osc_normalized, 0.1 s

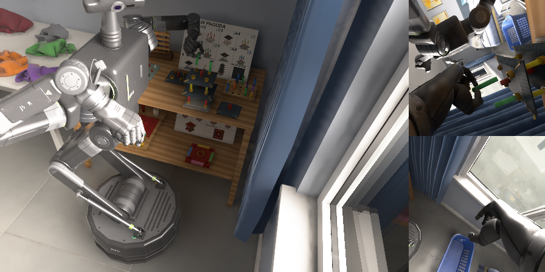R 206 -335 1161, 1 0 -100, 100 8 1, 23, tips 15 20 125, 15 73 125, 7 44 74, -10 40 66, -22 39 59. L 220 413 1020, 77 -56 -30, 58 82 -2, 1, tips 18 -34 106, 19 -56 107, 7 -44 64, -10 -43 57, -22 -41 52. Base. Camera 500 -852 1757, -12 70 -70, 97 24 8

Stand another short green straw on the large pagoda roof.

[0.000, 0.000, 0.000, 0.000, 0.000, 0.000, 0.51, 0.000, 0.000, 0.000, 0.000, 0.000, 0.000, 0.000, 0.000, 0.000, 0.000, 0.000, 0.000, 0.000, 0.000, 0.000, -0.006, 0.009, -0.010, -0.044, -0.068, -0.003, 1.00, 0.000, 0.000, 0.000, 0.000, 0.000, 0.000, 0.000, 0.000, 0.000, 0.000, 0.000, 0.000, 0.000, 0.000, 0.000, 0.000, 0.000, 0.000]
